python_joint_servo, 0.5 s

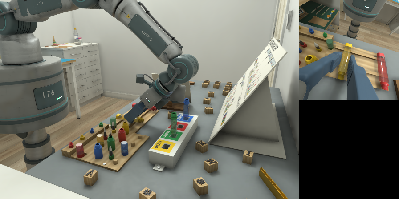R joints 1 74 58 -1 92 -1, 565 -14 29, -70 0 -71, 0 100 0, 21. Torso joints 250. Base. Camera 915 -613 336, -40 85 -34, 91 42 -2
arm.servo_j([0.020, 1.291, 1.014, -0.014, 1.614, -0.010])
arm.gripper.move(0.021)
torso.move(0.250)
base.move(0.000, 0.000, 0.000)

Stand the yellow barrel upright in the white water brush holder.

arm.servo_j([0.020, 1.255, 1.046, -0.014, 1.609, -0.010])
arm.gripper.move(0.015)
